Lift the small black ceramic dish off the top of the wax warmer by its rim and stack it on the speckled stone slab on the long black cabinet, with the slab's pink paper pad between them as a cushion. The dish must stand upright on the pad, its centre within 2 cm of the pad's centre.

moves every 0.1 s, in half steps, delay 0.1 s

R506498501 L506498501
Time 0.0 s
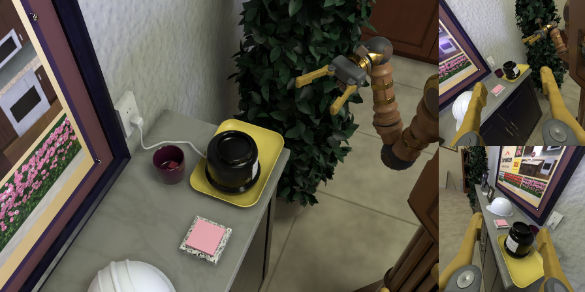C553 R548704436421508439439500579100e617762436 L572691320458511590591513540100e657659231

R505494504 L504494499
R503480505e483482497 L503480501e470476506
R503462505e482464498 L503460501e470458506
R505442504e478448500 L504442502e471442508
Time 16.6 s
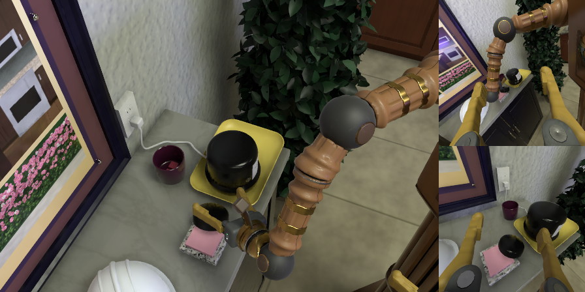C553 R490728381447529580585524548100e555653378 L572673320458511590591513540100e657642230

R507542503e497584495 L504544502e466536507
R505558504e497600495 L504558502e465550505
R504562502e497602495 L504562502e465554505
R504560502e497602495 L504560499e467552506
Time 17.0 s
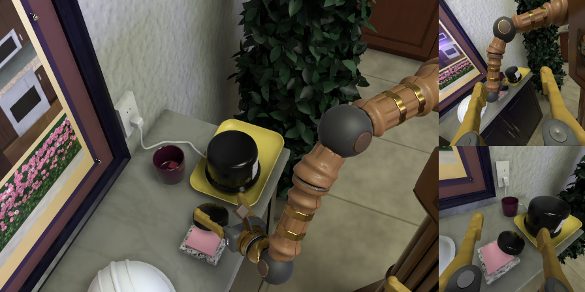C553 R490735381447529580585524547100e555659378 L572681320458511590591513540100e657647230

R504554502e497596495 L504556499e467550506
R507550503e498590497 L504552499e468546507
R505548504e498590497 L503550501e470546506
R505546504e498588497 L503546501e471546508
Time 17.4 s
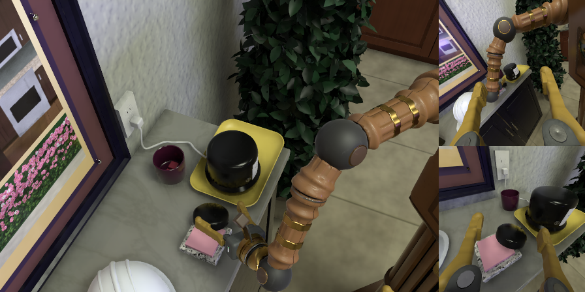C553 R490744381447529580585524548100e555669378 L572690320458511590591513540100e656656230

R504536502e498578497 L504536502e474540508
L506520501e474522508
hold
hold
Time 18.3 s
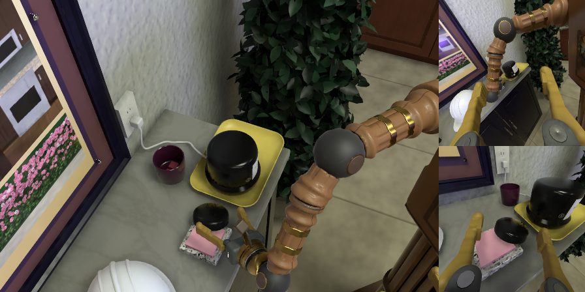C553 R490750381447529580585524548100e555677378 L572696320458511590591513540100e657664231

R494538526
R489546537499502503500
R485546542
R485540542
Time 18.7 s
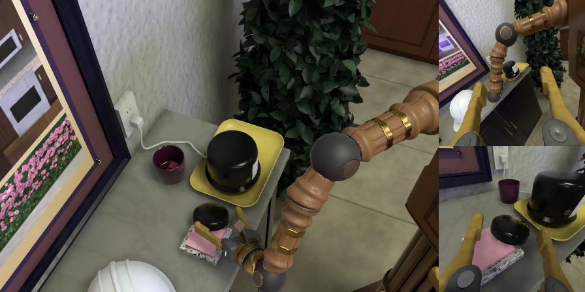C553 R487757386448529580585525547100e553682379 L572696320458511590591513540100e657664231

R485530537
R489522530
R490512524
R495508518
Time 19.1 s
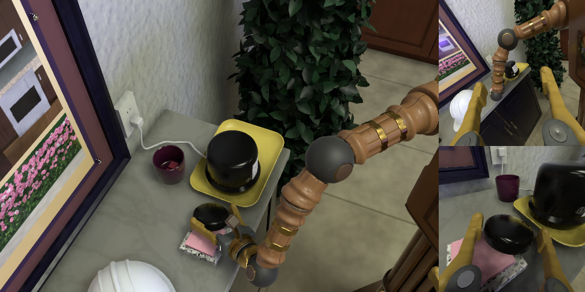C553 R485762391448528580585525547100e552686381 L572696320458511590591513540100e657664231

hold
R503500508
R505498504
hold
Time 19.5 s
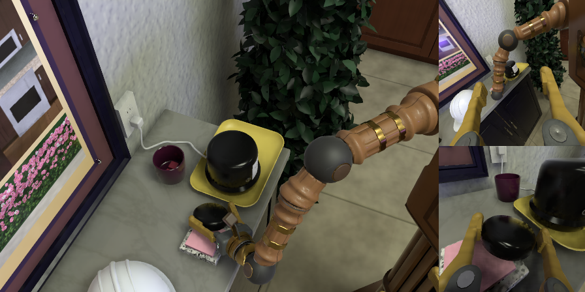C553 R484763392448528580585525547100e552687382 L572696320458511590591513540100e657664231

hold
R506496501500500500487
hold
R507498503
hold
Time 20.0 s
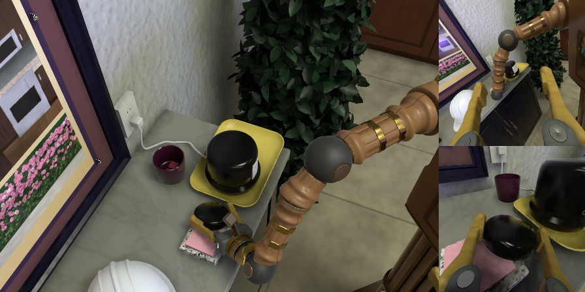C553 R483763392448528580585525547092e552687382 L572696320458511590591513540100e657664231

hold
R507498503500500500492
R507496503
R507492503
R504478502500498500500
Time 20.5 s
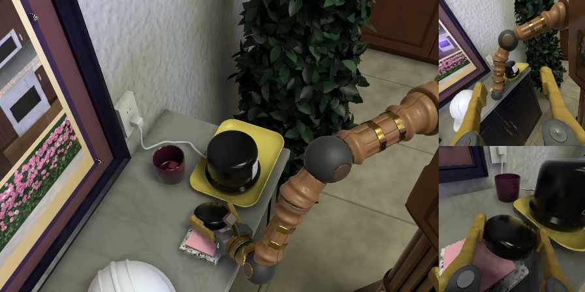C553 R484763392448528580585525547092e552687382 L572696320458511590591513540100e657664231

R504456502e496502505
R502440499499490506500e497478507
R501432494497478514500e500460507
R500432486496468522500e509452499
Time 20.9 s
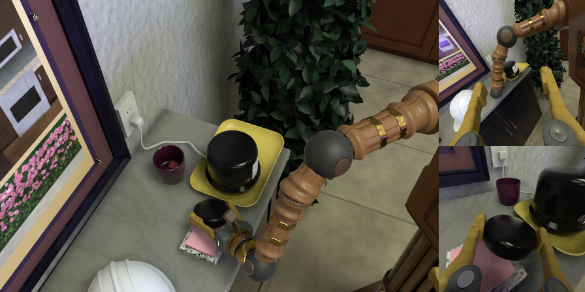C553 R483756392445528578583526549092e552678383 L572696320459511590591513540100e657664231

R497434475495462528500
R497442463495460528500
R496454449495458528500
R497466443495460528500
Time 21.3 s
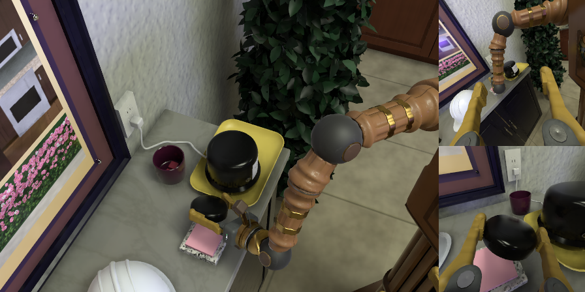C553 R482748389428522566569537562092e554670382 L572696320459511590591513540100e657664231

R497476439495460528500
R498484448497466524500
R500490458497474517500
R502494474498484511500
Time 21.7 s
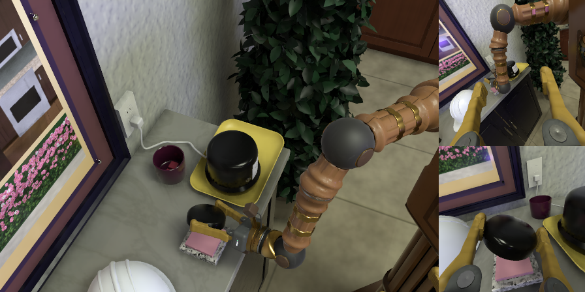C553 R481743379413511548547548574092e558668377 L572696320458511590591513540100e657664231

hold
hold
hold
hold
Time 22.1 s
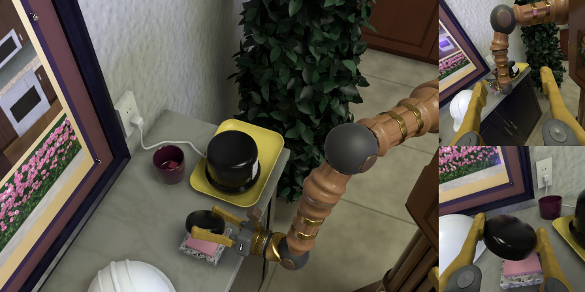C553 R481743376409507542539550577092e559669375 L572696320458511590591513540100e657664231

R504498502481500508500e481528515
R504498502459502518500
R505498504429506532500
R505498504407508542500
R504498502392508551500
